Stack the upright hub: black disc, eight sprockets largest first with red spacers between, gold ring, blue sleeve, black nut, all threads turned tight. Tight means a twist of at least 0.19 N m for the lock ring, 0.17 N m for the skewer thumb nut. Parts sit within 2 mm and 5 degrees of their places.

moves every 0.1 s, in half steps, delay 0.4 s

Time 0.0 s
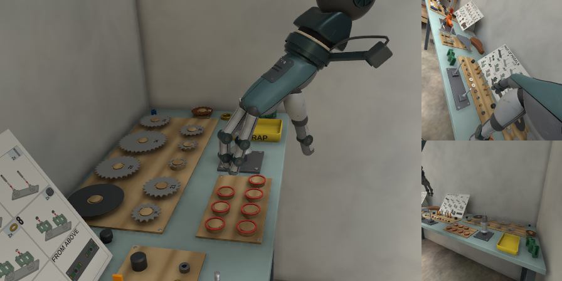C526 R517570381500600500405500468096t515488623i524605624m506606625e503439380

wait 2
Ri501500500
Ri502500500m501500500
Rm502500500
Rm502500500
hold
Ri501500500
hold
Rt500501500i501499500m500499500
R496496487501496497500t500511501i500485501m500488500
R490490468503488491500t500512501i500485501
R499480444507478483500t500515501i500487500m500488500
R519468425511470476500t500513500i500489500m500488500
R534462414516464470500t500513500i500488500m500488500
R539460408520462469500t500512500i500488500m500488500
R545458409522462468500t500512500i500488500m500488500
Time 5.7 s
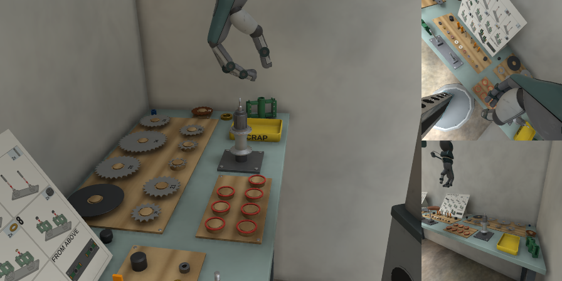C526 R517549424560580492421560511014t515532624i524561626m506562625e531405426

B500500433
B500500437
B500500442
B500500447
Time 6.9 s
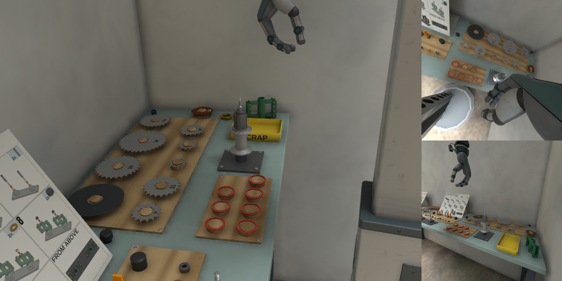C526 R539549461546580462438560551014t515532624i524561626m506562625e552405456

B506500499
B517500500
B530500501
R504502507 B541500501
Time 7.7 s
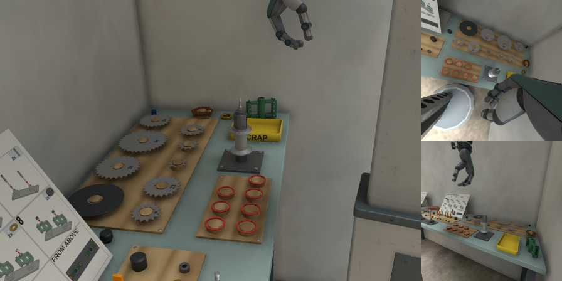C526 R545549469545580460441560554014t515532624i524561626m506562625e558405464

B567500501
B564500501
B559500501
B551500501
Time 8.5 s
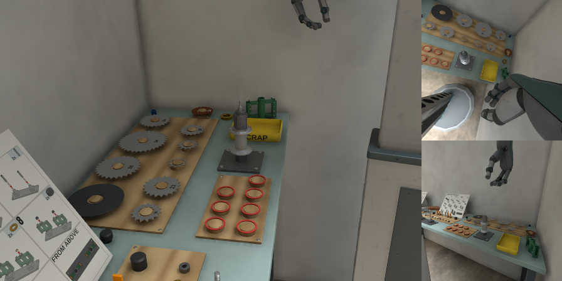C526 R566549517545580460441560553014t515532624i524561626m506562625e579405510

B501500504
B499500509
B500500516
B500500522
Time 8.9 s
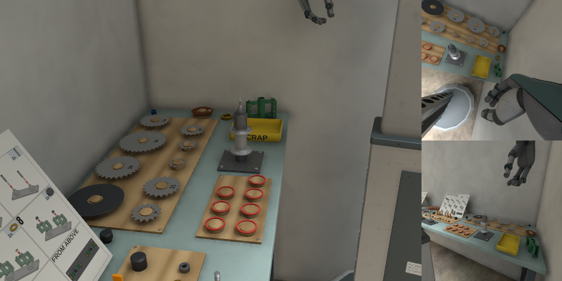C526 R572549530545580460441560553014t515532624i524561626m506562625e584405523

B500500529
B500500535
B500500541
B500500546
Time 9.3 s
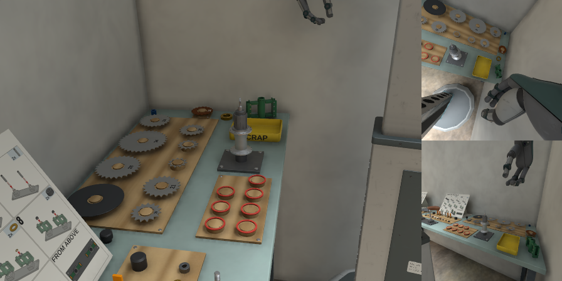C526 R570549528546580461439560552014t515532624i524561626m506562625e583405522

R500500500 B500500551
B500500556
B500500561
B500500565
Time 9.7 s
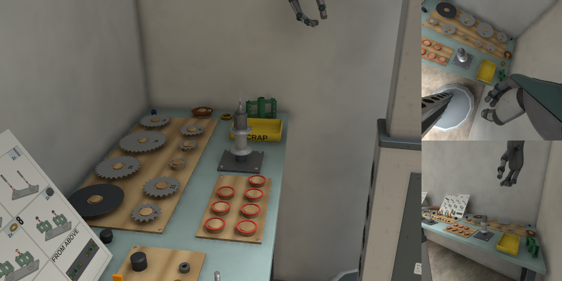C526 R565549523549580466434560546014t515532624i524561626m506562625e578405518

B500500569
B500500573
B500500577
B500500580
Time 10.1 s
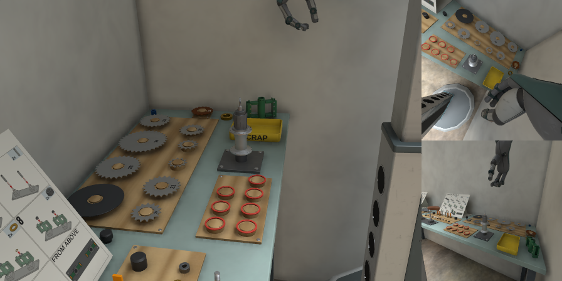C526 R555549510555580476427560532014t515532624i524561626m506562625e568405507

B500500581
B500500584
B500500586
B500500587
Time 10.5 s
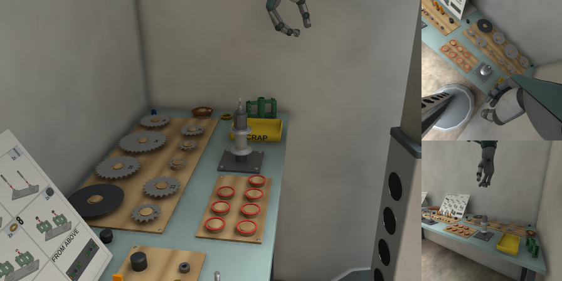C526 R548549494559580488422560516014t515532624i524561626m506562625e561405493

B500500587
B500500587
B500500587
B500500587
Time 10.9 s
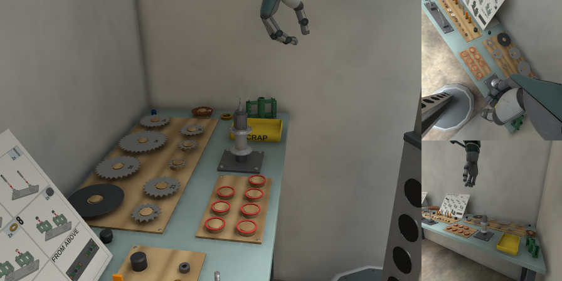C526 R544549477560580501420560498014t515532624i524561626m506562625e558405481

B500500585
B500500584
B500500581
B500500579
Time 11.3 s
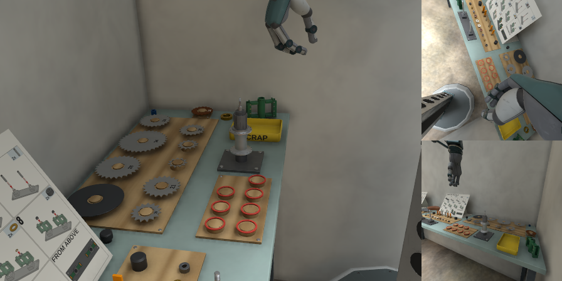C526 R544549456558580517423560478014t515532624i524561626m506562625e557405464

B500500575
B500500572
B500500568
B500500564
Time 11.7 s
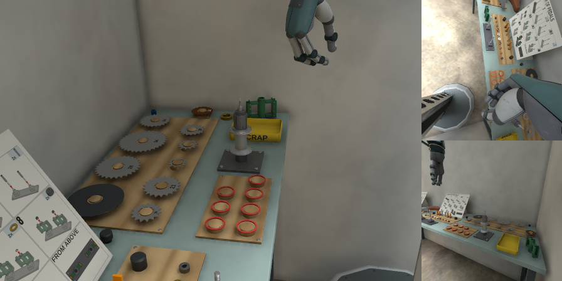C526 R550549437552580530431560460014t515532624i524561626m506562625e560405447

B500500559
B500500554
B500500549
B500500544
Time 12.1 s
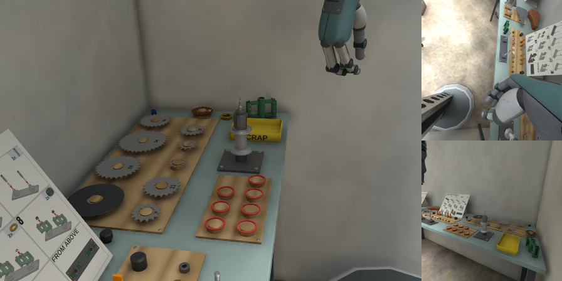C526 R558549422544580541441560446014t515532624i524561626m506562625e566405434

B500500538
B500500532
B500500526
B500500520
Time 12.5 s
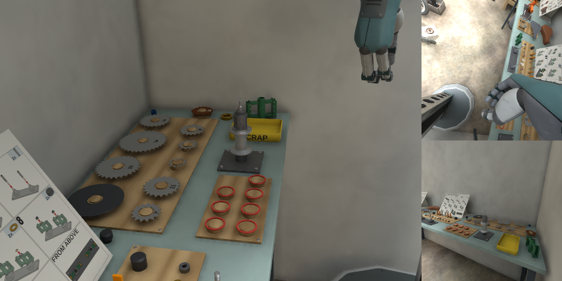C526 R567549412537580548451560437014t515532624i524561626m506562625e572405425

B500500514
R499500503 B500500507
B505500502
B517500500
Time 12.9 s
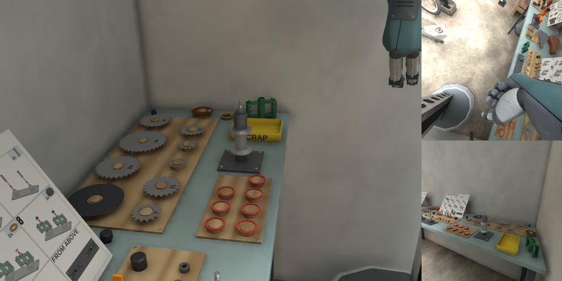C526 R573549406532580551458560432014t515532624i524561626m506562625e577405420

B532500500
B541500500
B539500500
B527500500
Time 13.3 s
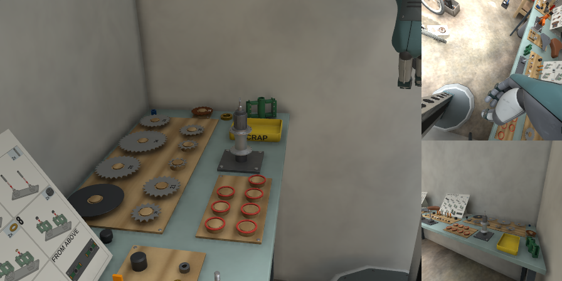C526 R574549405531580552459560431014t515532624i524561626m506562625e578405419

hold
hold
hold
hold
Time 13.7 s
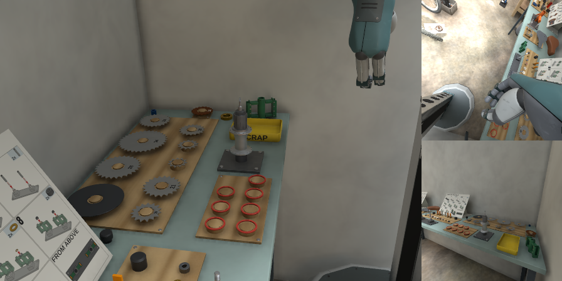C526 R557550409531580552460560431014t515532624i524561626m506562625e561405423

hold
hold
hold
R481498506500496500500
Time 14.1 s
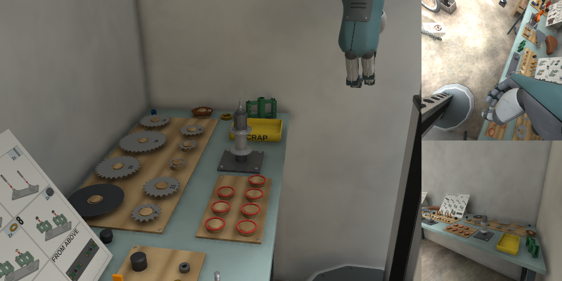C526 R557549409530580552459560431014t515532624i524561626m506562625e561405423

R451496511500492500500
R424492517500488500500
R410490522500484500500
R405490523500480500500
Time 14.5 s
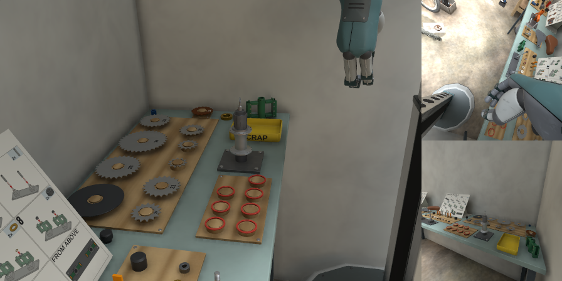C526 R557549409531580552459560431014t515532624i524561626m506562625e560405423

R400490523500478500500
R398490523500476500500
R398492523500476500500
R398490523500474500500
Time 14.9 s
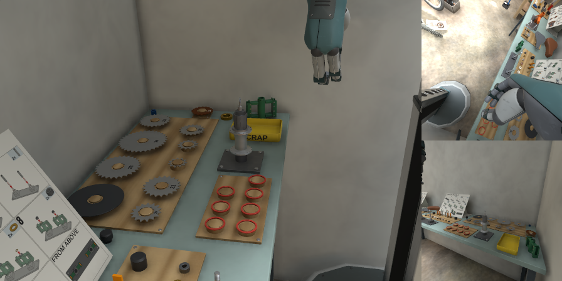C526 R542548413526580554465560428014t515532624i524561626m506562625e553405428

R400490523498472501500
R401490525498470501500
R401490525500468500500
R401490525500468500500
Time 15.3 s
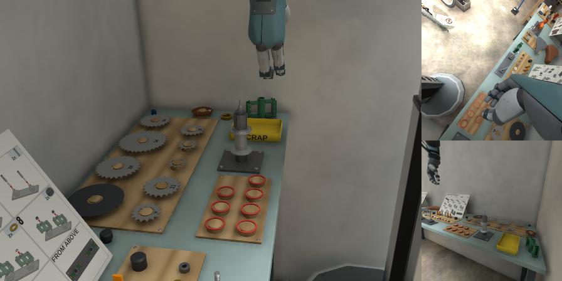C526 R521546418517580558478561423014t515532624i524561626m506562625e543407435

R400490523498468501500
R401490525499466503500
R399490525500464500500
R399490525500464500500
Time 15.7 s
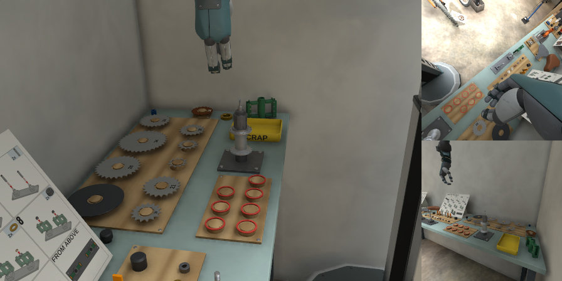C526 R499544423504580560495560420014t515532624i524561626m506562625e535411440

R401492525500464500500
R401490525499464503500
R401490526499464503500
R405490525500464500500
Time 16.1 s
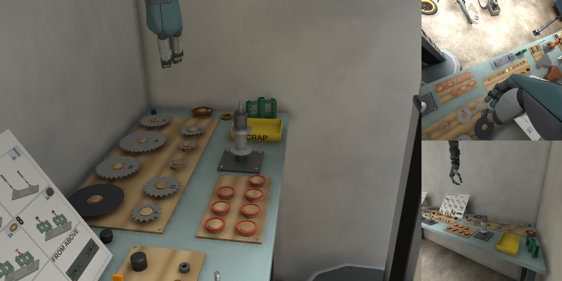C526 R477542428489580559515560422014t515532624i524561626m506562625e528417445

R413492523500466500500
R430494518501474502500
R452494513499480503500
R475496508
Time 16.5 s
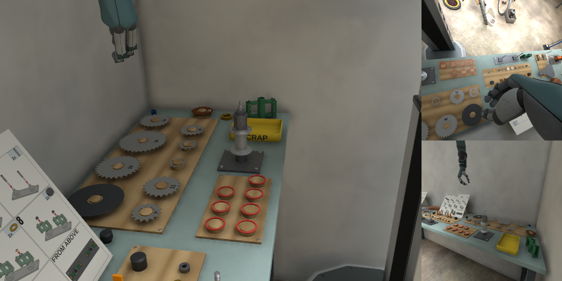C526 R452540434472580553537560429014t515532624i524561626m506562625e518429449

R492498502500496500500
hold
hold
hold
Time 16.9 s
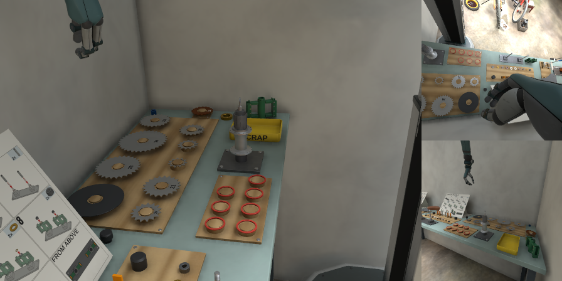C526 R439538437463580548548560437014t515532624i524561626m506562625e515436451

R500504500
R500512500e500510500
R500520500e500518500
R500526500e502526499
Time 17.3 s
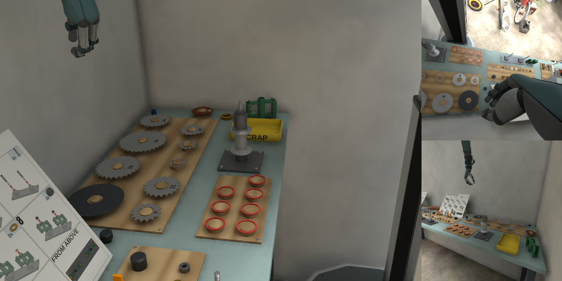C526 R438538437463580547550560437014t515532624i524561626m506562625e515437451

R500532500e502532499
R503540501e500538500
R501546502e500542500
R500546500e498544501
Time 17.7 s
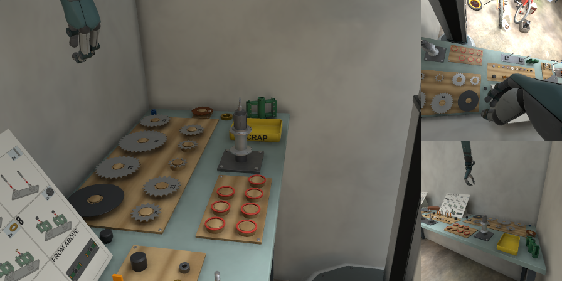C526 R438541437463580547550560437014t515532624i524561626m506562625e515439451

R500542500e500540500
R500538500e500538500
R500536500e500538500
R500538500e500540500
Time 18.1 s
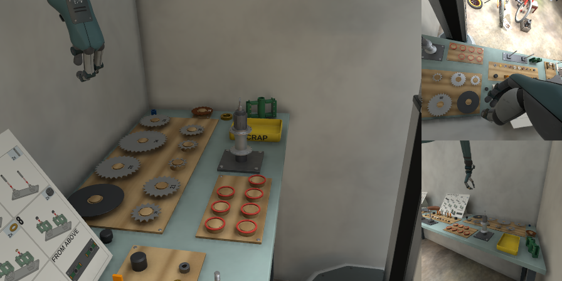C526 R438550437463580547550560437014t515532624i524561626m506562625e514447451

R500542500e500542500
R500540500e500540500
R500536500e500536500
R500532500e500534500
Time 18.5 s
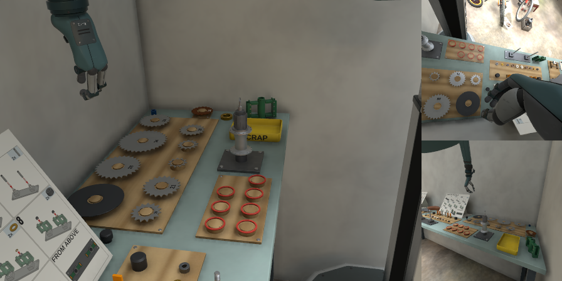C526 R438560437463580547550560437014t515532624i524561626m506562625e514458451

R500534500e500534500
R500534500e500534500
R501536502e500534500
R501534502e500534500
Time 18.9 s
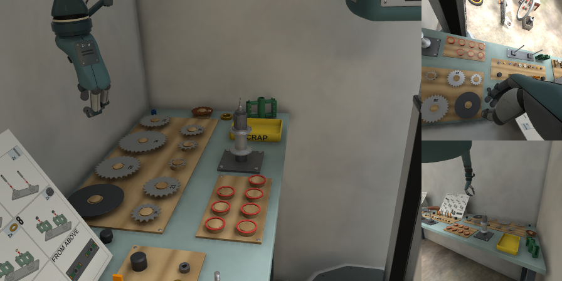C526 R438567437463580547550560437014t515532624i524561626m506562625e514464451

R500532500e502534499
R500538500e500538500
R500538500e500538500
R500536500e500536500
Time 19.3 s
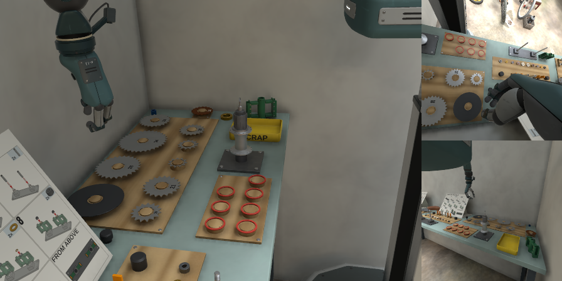C526 R438575437463580547550560437014t515532624i524561626m506562625e514471451

R500534500e502534499
R500536500e500536500
R500534500e500534500
R500532500e502532499
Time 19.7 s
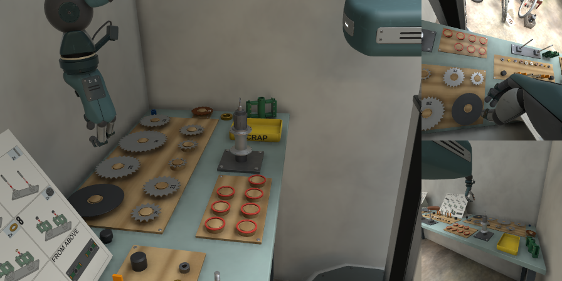C526 R438583437463580547550560437014t515532624i524561626m506562625e514481451

R500534500e502534499
R501536502e500536500
R501534502e502534499
R500536500e502536499
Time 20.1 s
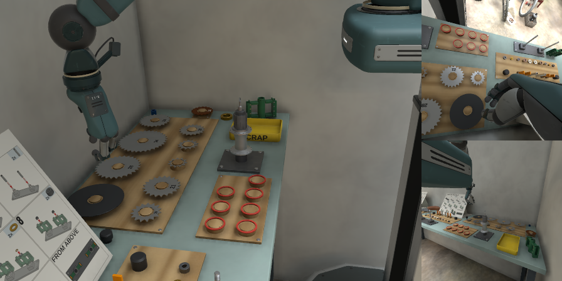C526 R438590437463580547550560437014t515532624i524561626m506562625e514487451

R502536499e500538500
R500542500e500542500
R500542500e500542500
R500542500e500542500
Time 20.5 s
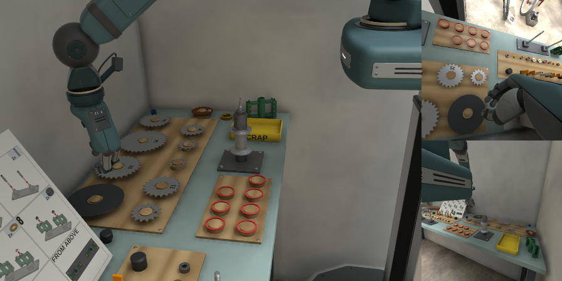C526 R438597437463580547549560437014t515532624i524561626m506562625e514494451

R500540500e500540500
R500536500e500538500
R500536500e500536500
R500536500e500536500
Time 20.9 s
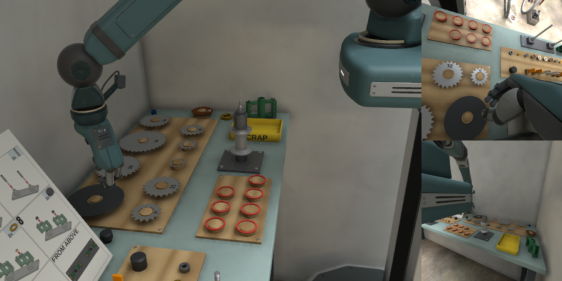C526 R438606437463580547550560437014t515532624i524561626m506562625e514503451

R501538502e500536500
R500534500e500534500
R500528500e502530499
R500522500e503526501
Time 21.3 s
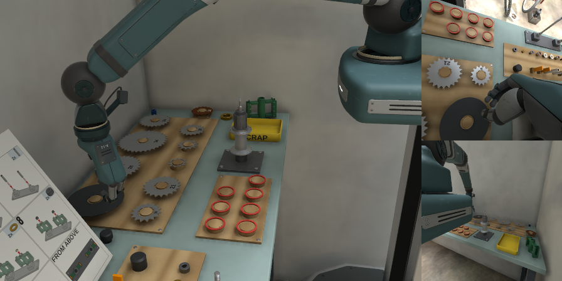C526 R438614437463580547550560437014t515532624i524561626m506562625e514511451

R501514502e503518501
R500506500
hold
hold
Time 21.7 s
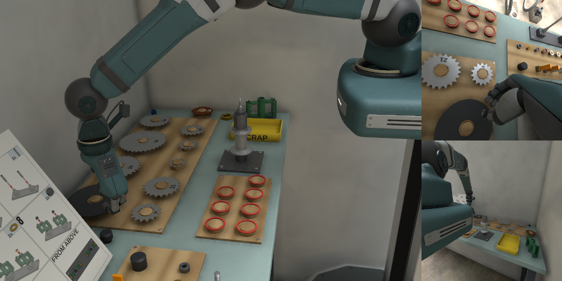C526 R438621437463580547550560437014t515532624i524561626m506562625e514518451

hold
hold
R497522503
R494540506
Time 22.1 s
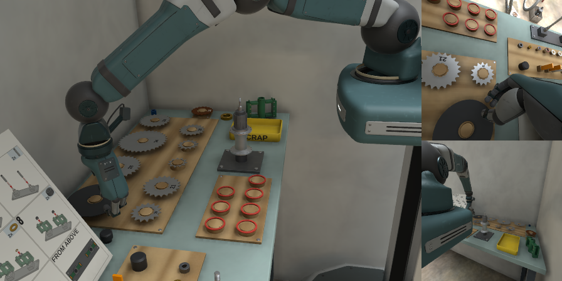C526 R438622437463580547550560437014t515532624i524561626m506562625e515520451

R488538514500502500500
R485520519
R484508522
R484506522
R482504522
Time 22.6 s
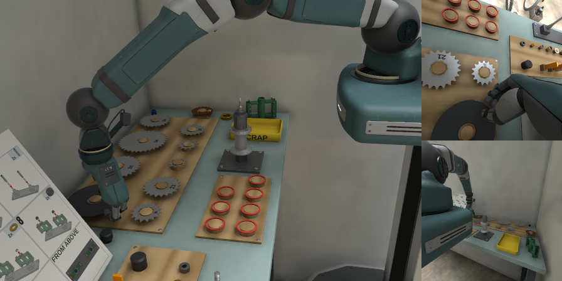C526 R437626438463580547550560437014t515532624i524561626m506562625e514524451

R484504522m500503501
R490504516
Rm501503502
Rm501503502
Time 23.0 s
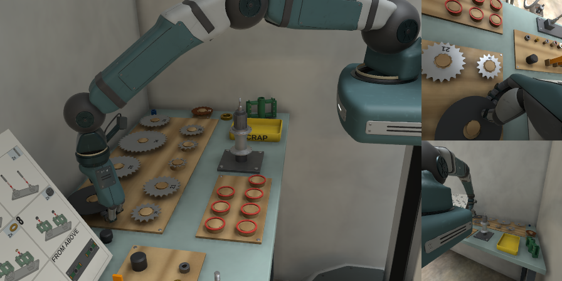C526 R434629442463580547549560437013t515532624i524561626m506560624e512528453

Rm501503502
Ri500495500m500496501
Rm500495500
Ri500496500m500494500
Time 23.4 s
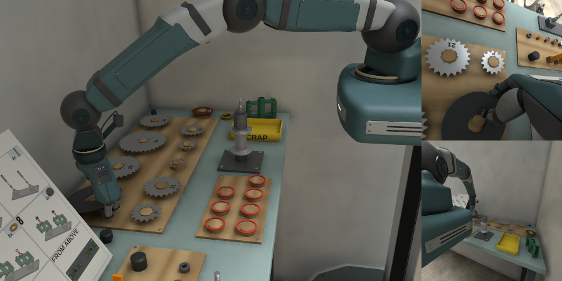C526 R432628444463580547549560437014t515532624i524561626m506560625e511530455

Ri500501500m500494500
Rt500506499i499496499m500498499
Rt501509498i499495498m500498498
R498500501
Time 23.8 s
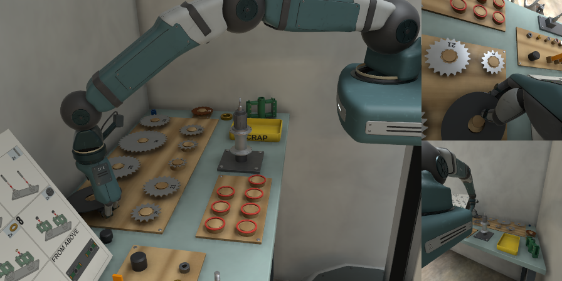C526 R432629444463580548549560437012t515531625i524559626m507557626e511530455

R497486503
R495472506
R494460508500502500500t500508498i500497500m499498500
R495454510i500497500m499497499
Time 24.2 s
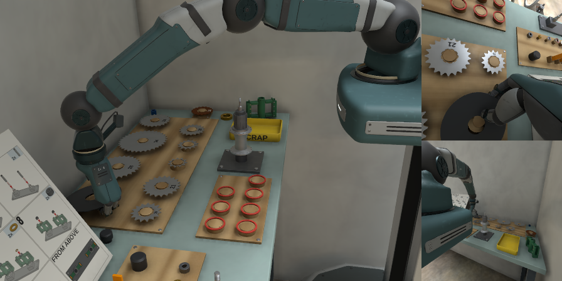C526 R432629445463580547549560437009t515531625i524558626m507553625e511530455

R491446511500502500500t500506498i499497499m499495497
R490442514t500507498i499496499m500494497
R486438517500504500500t500507498i499496499
R488440516t500508497
